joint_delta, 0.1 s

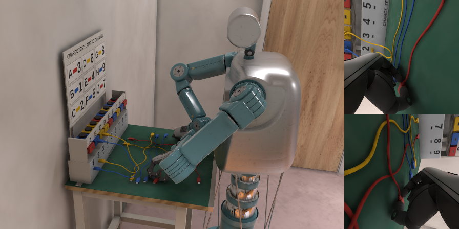R joints 81 8 -136 119 44 -113 121, 308 -192 1, -5 -64 -77, 100 -9 0, 4, tips 17 33 107, 18 61 108, 7 44 74. L joints 55 31 -103 120 -1 -109 71, 367 175 0, 11 56 -82, -98 19 -1, 4, tips 17 -33 106, 18 -61 108, 6 -43 74. Torso joints 318. Base. Camera 155 1277 847, 13 -89 -43, -98 -17 5

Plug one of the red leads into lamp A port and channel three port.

R497499498498500503499496t502513492i503487492m500500497 L499500498498501502499496t502490494i502511494m501500497 B500500500
